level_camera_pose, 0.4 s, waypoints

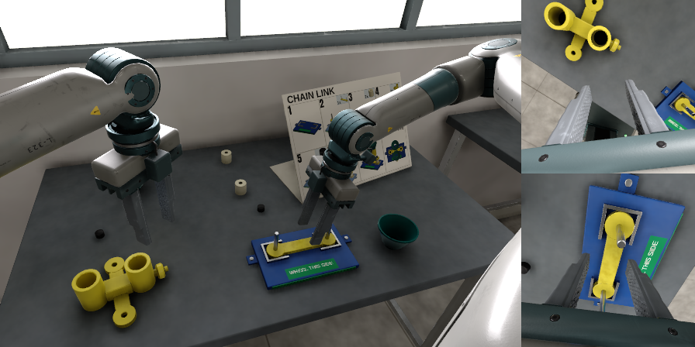R 132 580 542, -21 97 -8, 33 -1 -94, 54. L -168 431 406, 0 100 0, 47 0 88, 51. Camera 638, 2 61 79, 100 -3 0
R533645385479597492533499406054 L458608352500600500547500588051

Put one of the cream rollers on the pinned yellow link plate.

R519634406499600498568499426054 L458608351500600500547500588051
